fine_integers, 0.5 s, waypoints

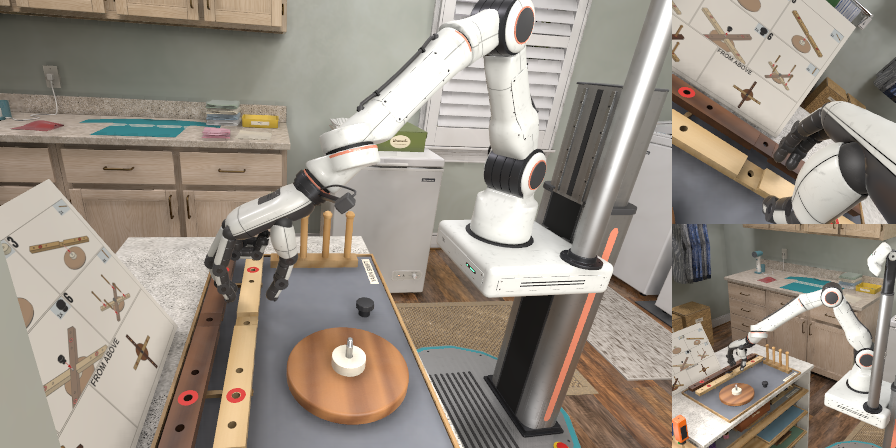R 695 276 70, 9 1 -100, 99 -5 9, 49, tips 21 32 177, 33 101 178, 9 102 178, -14 57 94, -30 55 85. Camera 671 879 448, -17 -91 -39, -98 16 6
69510,27586,7003,22289,21303,1200,4863,2104,3172,17662,3344,10143,17845,887,10187,17777,-1431,5695,9378,-3040,5537,8454

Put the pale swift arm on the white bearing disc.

69490,27775,4554,22226,21413,818,4886,2116,3146,17665,3373,10066,17767,886,10202,17783,-1403,5733,9340,-2939,5523,8413
